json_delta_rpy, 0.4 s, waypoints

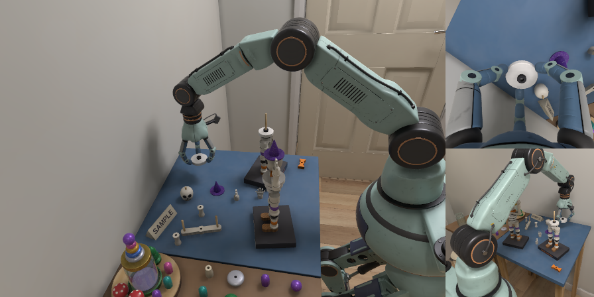R 578 -84 885, 1 0 -100, -32 95 0, 53, tips 0 -31 146, 33 19 146, -30 17 147. Base. Camera 241 736 1549, 23 -78 -59, -97 -23 -8

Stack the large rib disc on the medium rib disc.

{"arm": {"position": {"x": -108.6, "y": -7.1, "z": 122.3}, "rotation": {"roll": -0.2, "pitch": 0.5, "yaw": -1.0}, "grip": 0.27, "thumb": {"thumb_x": 0.0, "thumb_y": 4.3, "thumb_z": -1.1}, "index": {"index_x": -5.3, "index_y": -3.2, "index_z": -1.2}, "middle": {"middle_x": 5.7, "middle_y": -3.6, "middle_z": -1.3}}}
